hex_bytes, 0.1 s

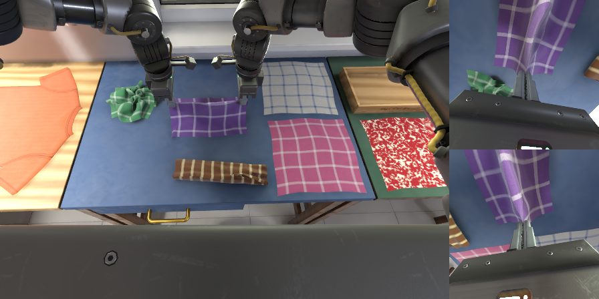R 59 549 472, -3 100 2, -4 -2 100, 2. L -168 549 462, 3 100 2, 5 2 -100, 2. Base. Head 0 62. Camera 1406, 0 88 47, 100 0 0

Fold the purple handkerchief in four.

80080C7A87EB801800F6A8037F47A0815802801F6B800800800800800
